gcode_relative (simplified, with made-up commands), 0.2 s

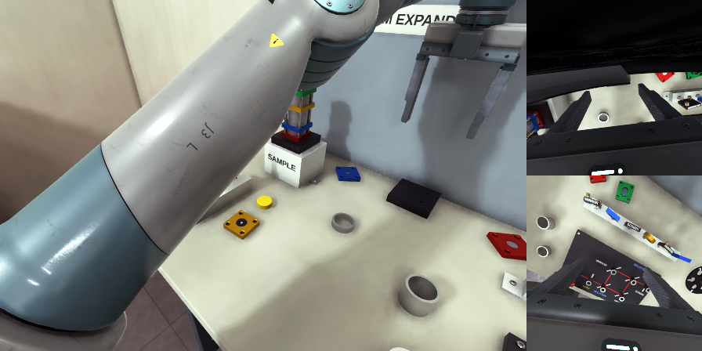R 365 -375 239, 0 0 -100, 0 -100 0, 128. L 694 -98 198, 2 -1 -100, -32 -95 0, 102. Base. Head 23 35. Camera 135 31 396, 76 32 -57, 39 -92 0

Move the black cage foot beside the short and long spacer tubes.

T2 G91 G1 X2.9 Y-5.9 Z-35.7 A-0.1 B-0.1 C-0.4 S102.0
